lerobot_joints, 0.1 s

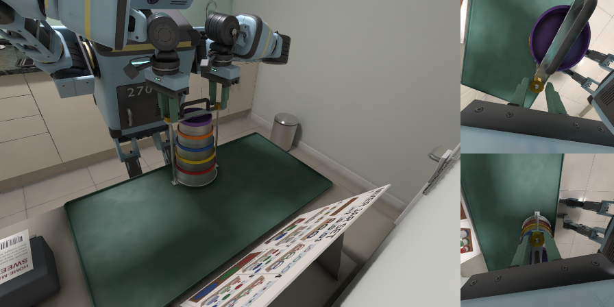R joints 153 23 -114 107 -54 76 146, 413 -77 263, 0 0 -100, -96 -27 0, 27. L joints 121 28 -76 109 104 -105 -171, 410 90 265, 1 0 -100, -97 -25 -1, 34. Torso joints 451. Base. Camera 953 -313 572, -60 53 -59, 61 79 9
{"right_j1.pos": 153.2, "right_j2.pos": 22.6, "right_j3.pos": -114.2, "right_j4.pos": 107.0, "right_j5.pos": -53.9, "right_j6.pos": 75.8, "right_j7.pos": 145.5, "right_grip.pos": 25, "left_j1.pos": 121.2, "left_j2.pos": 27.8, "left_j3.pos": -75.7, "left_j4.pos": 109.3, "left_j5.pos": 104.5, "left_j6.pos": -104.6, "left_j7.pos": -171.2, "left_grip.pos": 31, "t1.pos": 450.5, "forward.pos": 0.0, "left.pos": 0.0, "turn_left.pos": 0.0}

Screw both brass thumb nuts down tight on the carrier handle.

{"right_j1.pos": 153.4, "right_j2.pos": 22.5, "right_j3.pos": -114.5, "right_j4.pos": 107.0, "right_j5.pos": -53.7, "right_j6.pos": 75.6, "right_j7.pos": 146.8, "right_grip.pos": 34, "left_j1.pos": 121.2, "left_j2.pos": 27.8, "left_j3.pos": -75.7, "left_j4.pos": 109.3, "left_j5.pos": 104.5, "left_j6.pos": -104.6, "left_j7.pos": -171.7, "left_grip.pos": 31, "t1.pos": 450.5, "forward.pos": 0.0, "left.pos": 0.0, "turn_left.pos": 0.0}
